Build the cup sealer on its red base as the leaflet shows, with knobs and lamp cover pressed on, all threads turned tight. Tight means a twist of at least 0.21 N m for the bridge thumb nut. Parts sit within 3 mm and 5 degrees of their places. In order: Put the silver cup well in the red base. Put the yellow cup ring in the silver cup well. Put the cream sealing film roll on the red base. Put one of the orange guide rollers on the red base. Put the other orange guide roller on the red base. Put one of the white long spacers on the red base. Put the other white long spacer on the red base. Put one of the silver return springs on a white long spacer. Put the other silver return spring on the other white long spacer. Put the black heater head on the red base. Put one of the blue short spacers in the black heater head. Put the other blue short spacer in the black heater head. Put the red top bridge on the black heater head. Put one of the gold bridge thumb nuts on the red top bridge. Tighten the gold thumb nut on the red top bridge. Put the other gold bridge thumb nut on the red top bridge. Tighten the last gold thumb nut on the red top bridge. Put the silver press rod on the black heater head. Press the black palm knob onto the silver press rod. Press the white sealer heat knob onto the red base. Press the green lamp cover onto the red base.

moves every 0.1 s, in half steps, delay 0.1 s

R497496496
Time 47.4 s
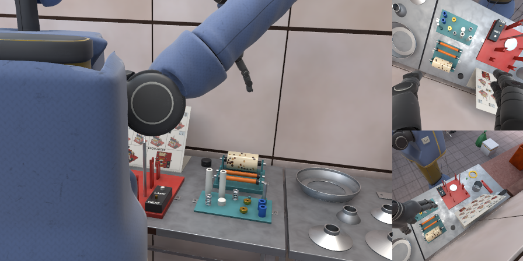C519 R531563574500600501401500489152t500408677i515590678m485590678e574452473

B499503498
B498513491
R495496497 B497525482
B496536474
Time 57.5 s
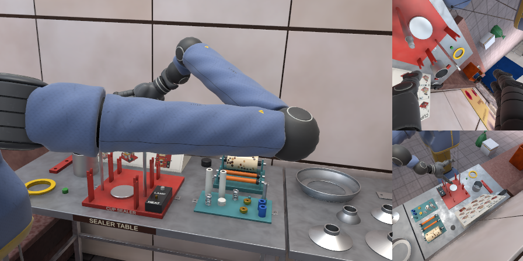C519 R438585535426566513440443444152t500408677i515590678m485590678e554559429

R429482504508482497500e489482561
R433482502507482496500e486480556
R433480499508482495500e486474556
R435482498508482495500e485476559
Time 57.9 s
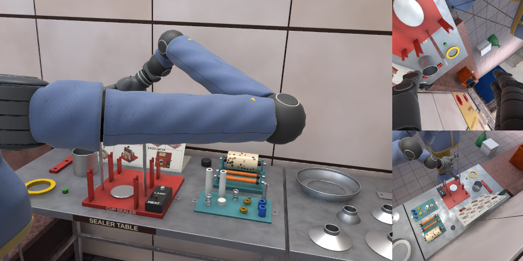C519 R423582535426567506447448433152t500408677i515590678m485590678e550555444

R439482496507482493500e481472557
R440484495507482493500e483466556
R441486492507484493500e481464549
R444488490506484491500e479462549
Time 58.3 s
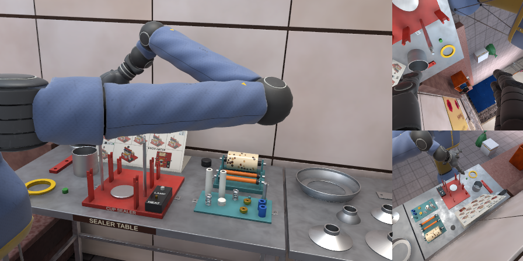C519 R409579535429571501454455423152t500408677i515590678m485590678e546547458

R447488491506484491500e477454545
R450488491506484491500e478458544
R453486489505484490500e478454544
R457492487505486490500e475456539
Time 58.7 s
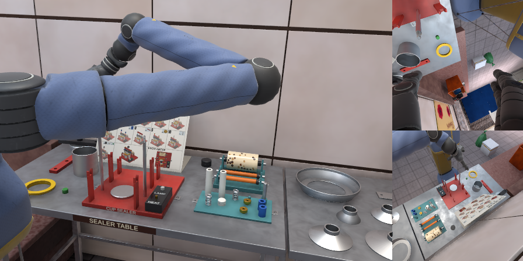C519 R398577533435576496461462416152t500408677i515590678m485590678e540538469

R458494486507486489500e473450536
R461494487507486489500e472448534
R464494487507486489500e473450531
R467496485505486490500e472450527
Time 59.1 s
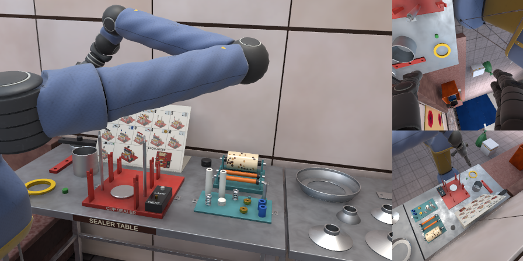C519 R390576530442581493468469411152t500408677i515590678m485590678e533526479

R470498486504488488500e471448525
R473498487506488487500e468446525
R475498487506488487500e469448522
R478498488506490487500e471450518
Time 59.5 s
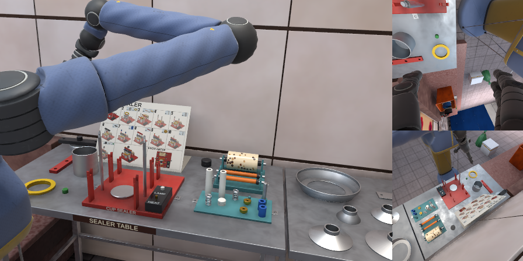C519 R384576527450586491474475407152t500408677i515590678m485590678e526514486

R483500487504490488500e471448514
R484500489504490488500e471450514
R485500488506490487500e470452512
R488502489506490487500e469452510
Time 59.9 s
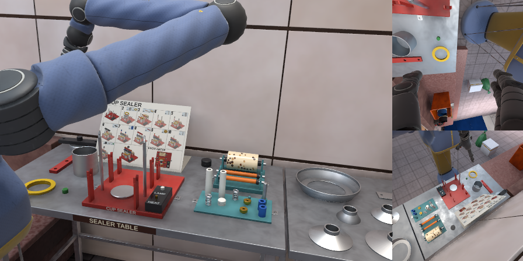C519 R381577525459591491480481404152t500408677i515590678m485590678e518502490

R489500490504492488500e471452506
R492500491504492488500e470452505
R494502490504492488500e467454504
R495500492504494488500e471456502
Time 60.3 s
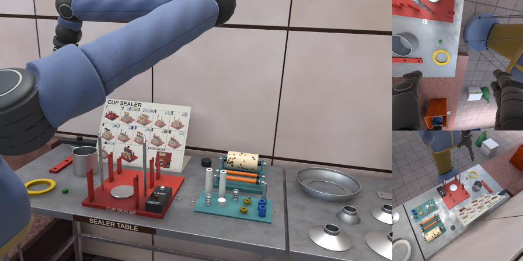C519 R380578523469595492485486402152t500408677i515590678m485590678e510490492

R496500493504494488500e472458501
R497500495504494488500e472460501
R499500494503494489500e474464500
R500500493504496491500e476464496
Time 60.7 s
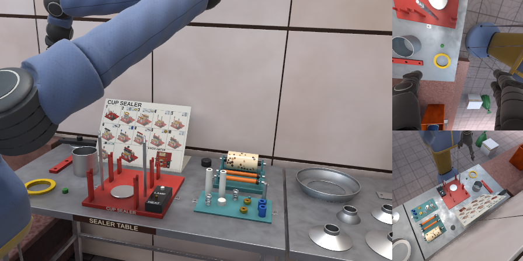C519 R380578522477597493488491401152t500408677i515590678m485590678e503480493

R501500494504496491500
R501500494504496491500e475470497
R502500496504496491500e472466494
R501498497504496491500
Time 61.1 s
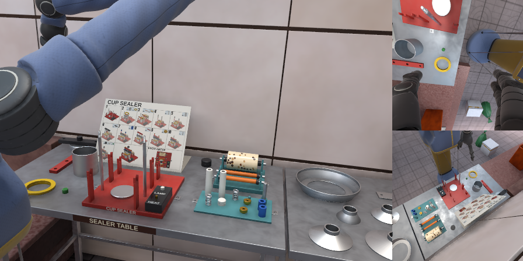C519 R381579521484599495491494401152t500408677i515590678m485590678e497472493

R502498496504496491500e476472496
R502498496504498491500
R502498496502498492500e481476493
R503500498502498492500
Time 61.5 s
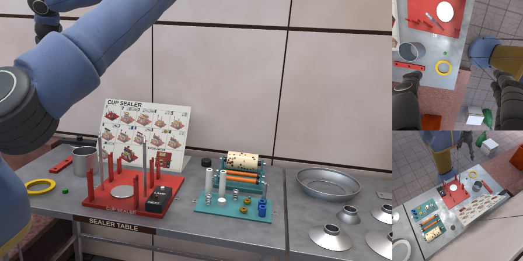C519 R382579521491600497493497400152t500408677i515590678m485590678e491465492

R503498498503498493500e487480494
R502498496501498494500
R501498497501498494500e488484496
R502498499501498494500e489486493
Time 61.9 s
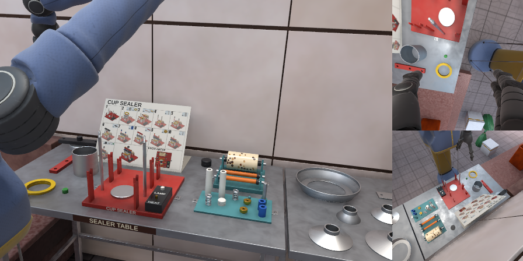C519 R383579520496600498494498400152t500408677i515590678m485590678e487460491

R502496499502498496500e491488494
R501496497502500496500e495492496
R501498497501500497500e496494498
R499500498501500497500
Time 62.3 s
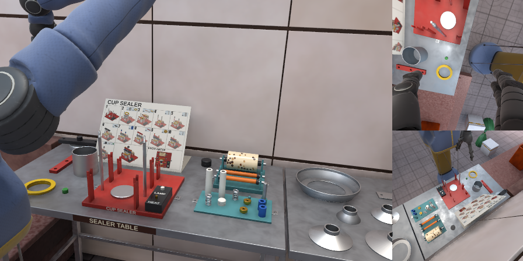C519 R384579520499600500495500400152t500408677i515590678m485590678e484457489

hold
R497498499
hold
hold
hold
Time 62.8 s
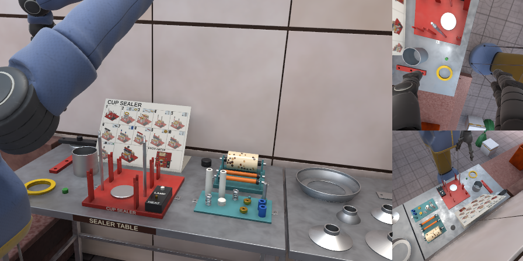C519 R385579521500600500495500400152t500408677i515590678m485590678e483456489

hold
R496496498
R495496496
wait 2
R499504517t500501500i500499500m500499500
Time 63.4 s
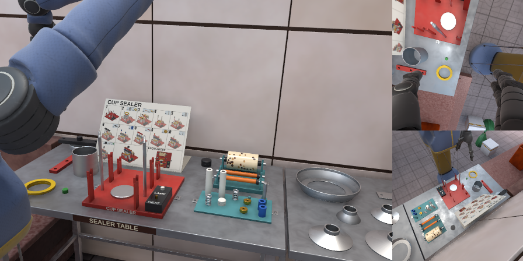C519 R384579520500600500495500400152t500408677i515590678m485590678e483456489

R499512540t500510500i500490500m500490500
R500530559t500512500i500488500m500488500e488522529
R503544572t500511500i500489500m500489500
R502552574502498499500t500508499i500490499m500490499
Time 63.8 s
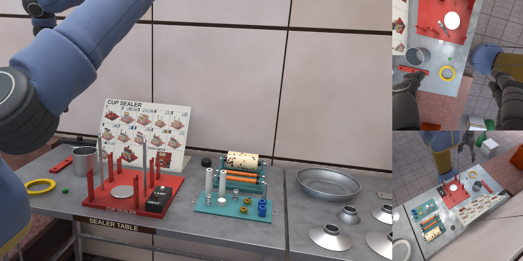C519 R384583529500600499495499400142t500417677i515582679m485582679e481459493

R504554573t500507500i500489500m500489500
R503554572t500506500i500490500m500490500e484538543
R503554572t500506500i500496500m500496500e482538542
R501554573t500505500i500501500m500501500e482540542
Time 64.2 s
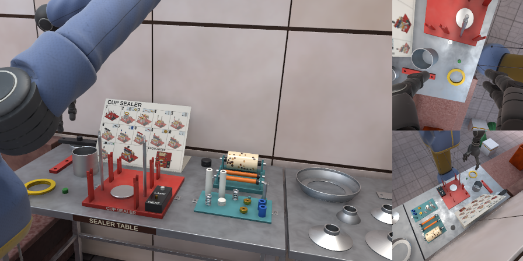C519 R386595545500600499496499400120t500426677i515569678m485569678e477467503

R502556574t500504501i500493500m500493500e483544541
R504556573t500499500i500498500m500498500e482546539
R504558571t500502500e481546538
R501558570t500518500i500489501m500489501e478548540
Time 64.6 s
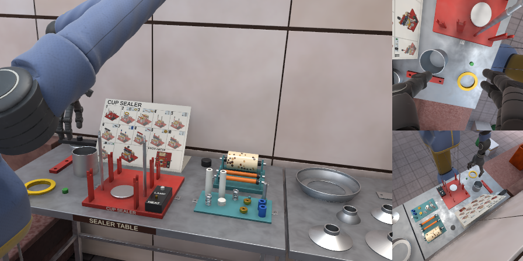C519 R387609564500600499496499400112t500430677i515564678m485564678e471478515

R501558570t500502500i500501500m500501500e477548538
R501560570t500498499e477550538
R502560563t500492499e477550535
R502546544
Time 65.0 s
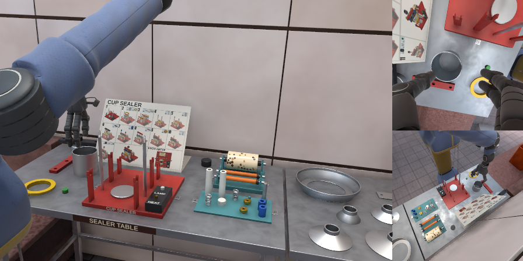C519 R387621578500600499496499400104t500436677i515563679m485563679e466486521

R500530523
R498512508
hold
hold
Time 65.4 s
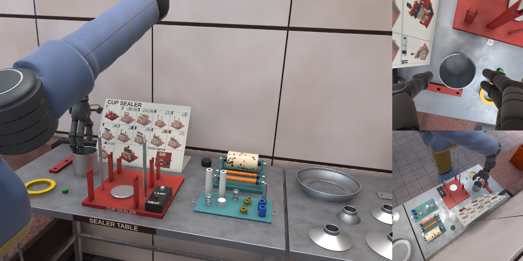C519 R388629585500600500496500400110t500433677i515565678m485565678e464492525

hold
R500516500
R501534502
R501542502500502500500
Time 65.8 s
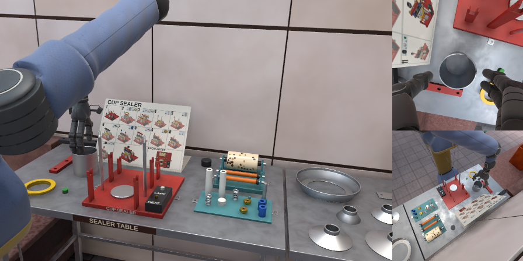C519 R388631585500600500496500400110t500433677i515565678m485565678e464493525

R499540498
R498532497
R496522498
hold
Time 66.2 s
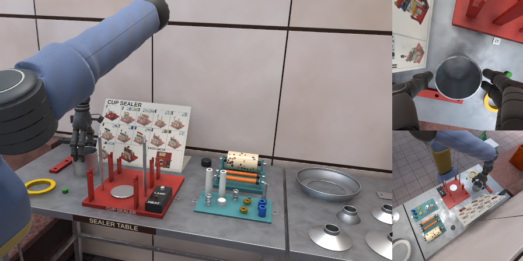C519 R388640585500600500495500400110t500433677i515565678m485565678e464499528

R499502498
hold
hold
R497496499t500507500i500497500m500497500
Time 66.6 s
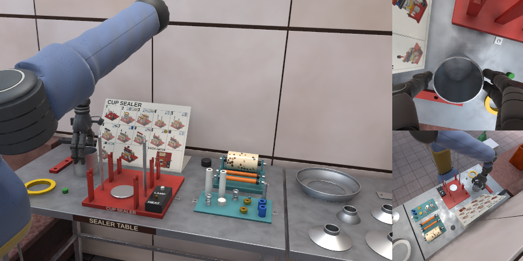C519 R388641585500600500495500400110t500433677i515565678m485565678e464500528

Ri500496500m500496500
hold
Rt500502500i500496500m500496500
Ri500496500m500496500
Ri500496500m500496500
Rt500502500i500496500m500496500
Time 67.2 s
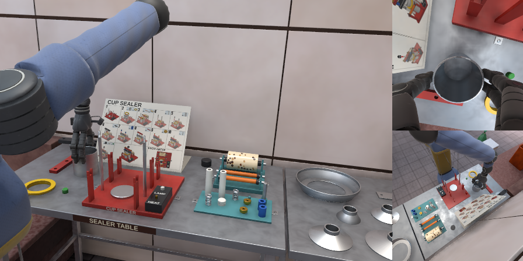C519 R388641585500600500495500400098t500439677i515560678m485559678e464500528

Rt500503500i500501500m500501500
Ri500498500m500498500
Rt500511500i500491500m500492500
Rt500518499i500484499m500485499
Rt500520499i500483499m500484499
R499494498t500521498i500482499m500483499
R499482498t500522498m500483499e500488496
R497462499
R498428497
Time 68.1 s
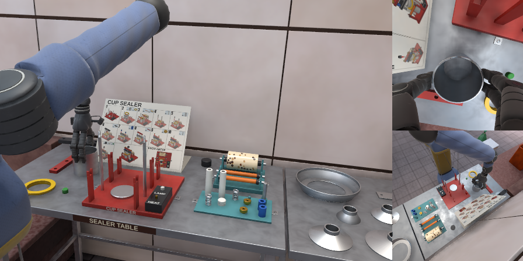C519 R388640585500600500495500400094t500441676i515558678m485557678e464499528

R501400494500498500500
R507388489e514436465
R512392485500496500500e513434461
R518396479e520438457
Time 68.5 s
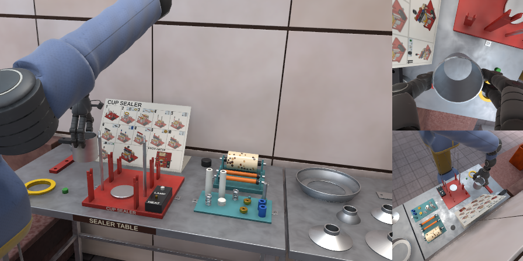C519 R389621584499600500496500400094t500441676i515558678m485557678e467487521

R523398473500496500500e527442452
R531402466
R538408459499496498500
R543414452
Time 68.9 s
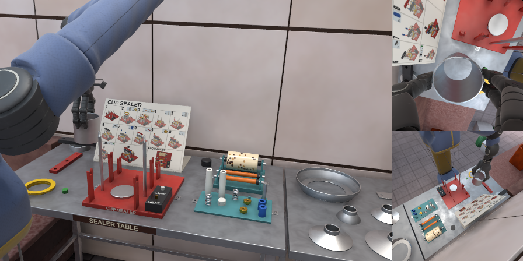C519 R396597577499600501499501400094t500441676i515558678m485557678e476470507

R545418448497496499500e545456436
R553426445497496499500e547460432
R555432442499496498500e552466429
R558438438499496498500e555472425
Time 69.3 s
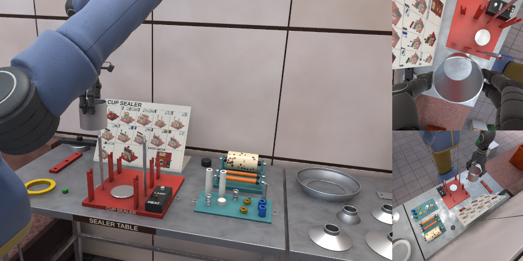C519 R406582567499600501502501400094t500441676i515558678m485557678e484462495

R560442434497496499500e556476424
R563450432497496499500e560484422
R567462430e561492421
R569486429499496498500e565506426
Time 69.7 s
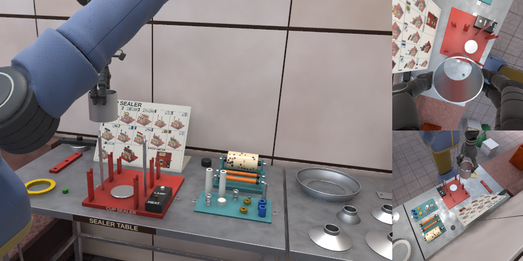C519 R420570553499600501505501400094t500441676i515558678m485557678e497456477

R567512430e566520435
R554548443497496499500e558534461
R538576459497496499500e547544489
R523594476499496498500e535550514
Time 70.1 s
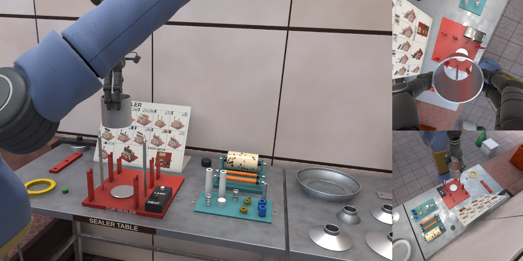C519 R435573539499600501508501400094t500441676i515558678m485557678e511460463

R510600486499496498500e524552527
R502602492500496500500e518554536
R497600495500496500500e514554541
R500600496e510556543
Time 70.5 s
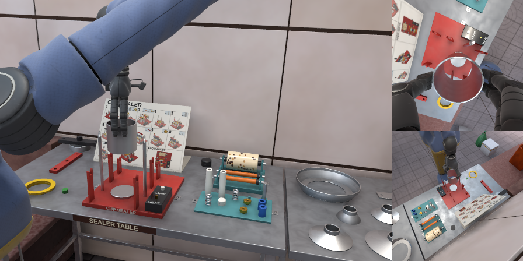C519 R438596536500600500511500401094t500441676i515558678m485557678e516471469

R498600497e510560543
R498600497e509560541
R498596497
R499570498502498499500e518568529
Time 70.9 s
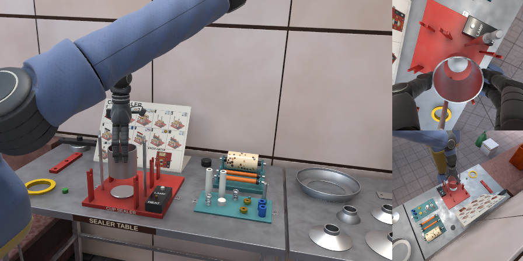C519 R439619535500600500512500401094t500441676i515558678m485557678e517483479

R497542499e526566515
R498516497
R498502497
hold
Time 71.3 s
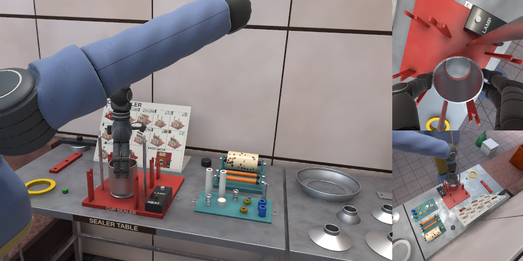C519 R439631535500600500513500401094t500441676i515558678m485557678e520494484

hold
hold
hold
hold
R497494499
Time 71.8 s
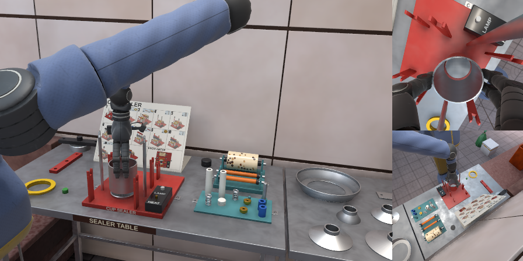C519 R439631535500600500513500401094t500441676i515558678m485557678e519494484

hold
hold
R499496498
hold
R499502498
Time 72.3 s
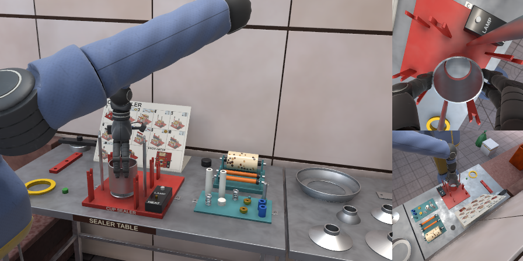C519 R439631535500600500513500401094t500441676i515558678m485557678e519494484

R496512498501500502500e516532499
R495518496e521544499
R498516497e517542501
R499512498e513534501
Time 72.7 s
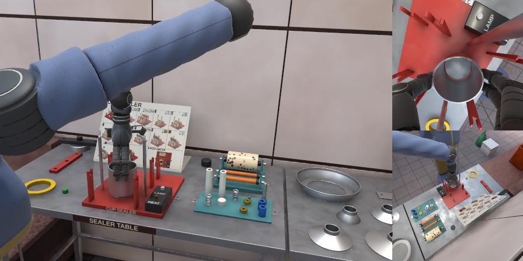C519 R439634535499600501513501401094t500441676i515558678m485557678e521499485

R499508498e506520501
R498506497
hold
R497498499
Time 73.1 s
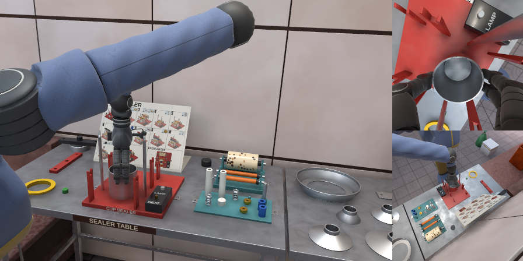C519 R439637535499600501513501401094t500441676i515558678m485557678e523503485

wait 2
Rt500511500i500491500m500491500
Rt500501500i500500501m500500501
Rt500498500i500502500m500502500
R499496498t500498500i500503500m500503500
R499482498t500497500i500504500m500504500
R496462498t500492500i500507500m500507500
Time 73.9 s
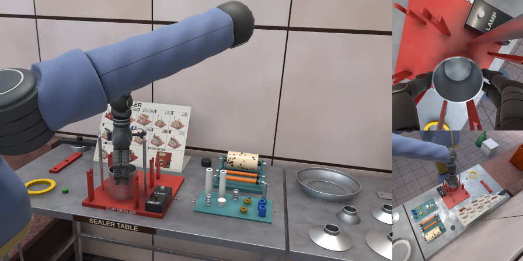C519 R439637535499600501513501401099t500439676i515560678m485559678e523503485

R494430499t500484500i500514500m500515500
R487406499t500487500e495444473
R463404502
R438420506t500498500
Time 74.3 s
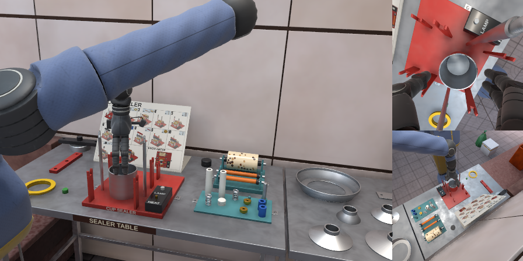C519 R438623535499600501513501401124t500425677i515572679m485572679e522495481

R415456511
R400488513e432482569
R394514512
R396526511
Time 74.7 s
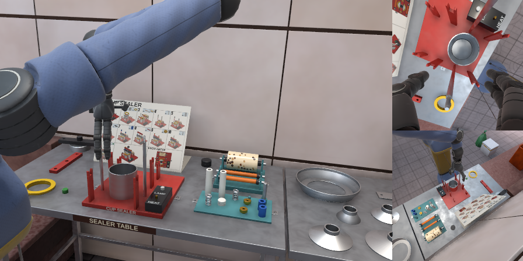C519 R421613537500600501513501401129t500423677i515574678m485575678e510487490

R399536509e429522578
R401540508e424524574
R404542509e422530571
R402544510e422534568
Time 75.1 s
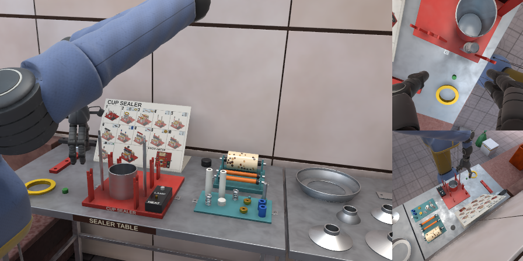C519 R398620539500600500513500401129t500423677i515574678m485575678e492489508

R402544510
R404548509
R407550509
R410554507e417544552
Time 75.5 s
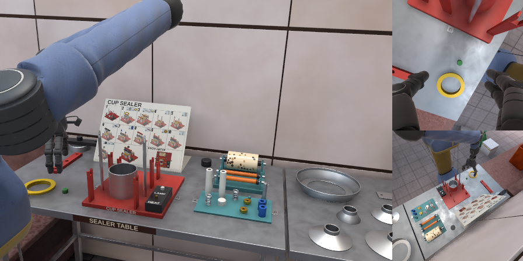C519 R377631542500600500513500401129t500423677i515574678m485575678e472497524

R415562508
R426566506
R450556503
R477536500
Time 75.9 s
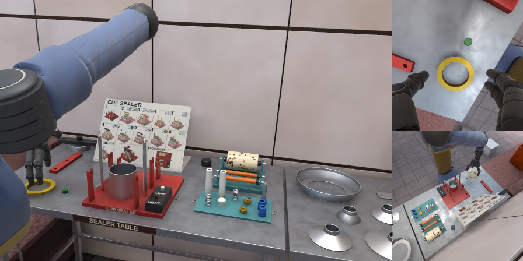C519 R358645544500600500513500401129t500423677i515574678m485575678e454508534

R494516499
R499504498
hold
hold
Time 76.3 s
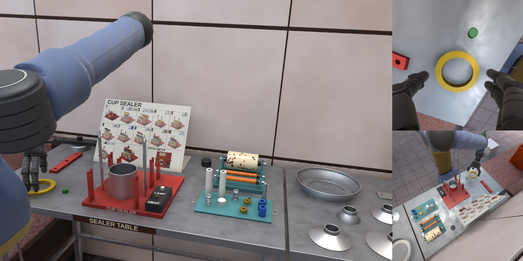C519 R356650544499600501513501401129t500423677i515574678m485575678e451512536

R497508499
R497520502499502498500
R497526502
R497526499500500500500e496518505
